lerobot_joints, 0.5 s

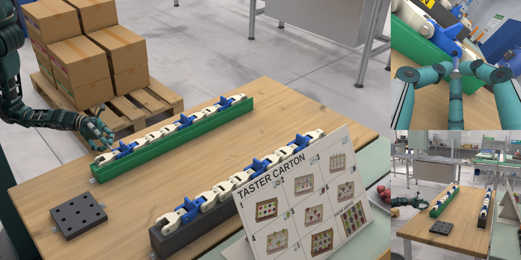R joints 61 -22 126 29 -22 54, 230 -376 59, 0 -100 1, -98 0 18, 10, tips 0 -13 152, 12 7 152, -12 7 152. Torso joints 588. Base. Camera -152 -1472 921, 46 66 -59, 80 -60 -4
{"j1.pos": 61.1, "j2.pos": -22.4, "j3.pos": 125.6, "j4.pos": 28.9, "j5.pos": -22.2, "j6.pos": 53.6, "grip.pos": 7, "thumb_x.pos": 0.0, "thumb_y.pos": -13.0, "thumb_z.pos": 151.6, "index_x.pos": 11.5, "index_y.pos": 6.7, "index_z.pos": 151.8, "middle_x.pos": -11.6, "middle_y.pos": 6.7, "middle_z.pos": 151.9, "t1.pos": 588.5, "forward.pos": 0.0, "left.pos": 0.0, "turn_left.pos": 0.0}

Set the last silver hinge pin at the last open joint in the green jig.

{"j1.pos": 61.0, "j2.pos": -21.8, "j3.pos": 125.5, "j4.pos": 28.6, "j5.pos": -22.7, "j6.pos": 54.1, "grip.pos": 0, "thumb_x.pos": 0.0, "thumb_y.pos": -1.0, "thumb_z.pos": 145.4, "index_x.pos": -1.5, "index_y.pos": -2.3, "index_z.pos": 143.7, "middle_x.pos": 3.4, "middle_y.pos": -4.3, "middle_z.pos": 142.9, "t1.pos": 588.5, "forward.pos": 0.0, "left.pos": 0.0, "turn_left.pos": 0.0}
